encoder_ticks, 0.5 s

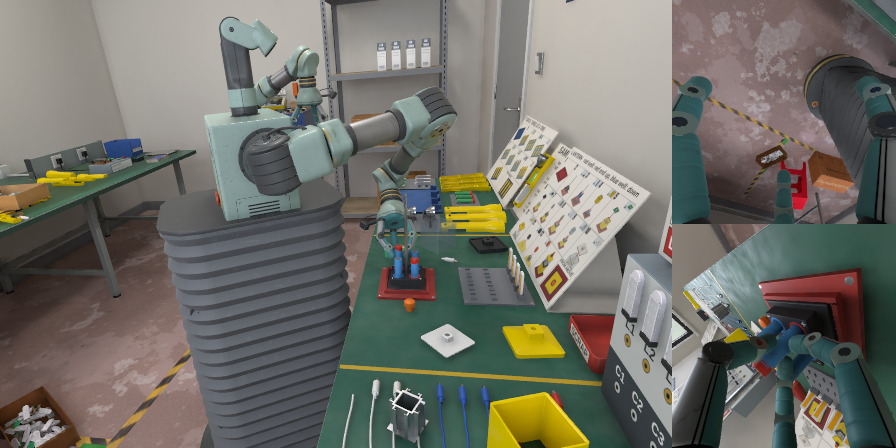R joints 102 -1 -132 106 -102 112 -135, 332 -152 70, -26 -73 -63, 92 1 -39, 16, tips 0 -17 146, 12 7 145, -15 10 147. L joints 149 82 -115 116 -137 159 -92, 304 451 315, 0 0 -100, 50 -87 0, 142, tips 0 82 147, 71 -41 147, -71 -41 147. Torso joints 313. Base. Camera -86 -995 532, 27 89 -37, 94 -32 -8
3207,2034,544,3250,893,3327,514,16,0,-17,146,12,7,145,-15,10,147,3747,2983,742,3369,494,3855,1003,142,0,82,147,71,-41,147,-71,-41,147,313,0,0,2048

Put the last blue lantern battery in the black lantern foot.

3192,2035,538,3243,885,3315,521,1,0,-14,145,12,7,144,-11,5,145,3747,2983,743,3369,494,3855,1003,142,0,82,147,71,-41,147,-71,-41,147,313,0,0,2048
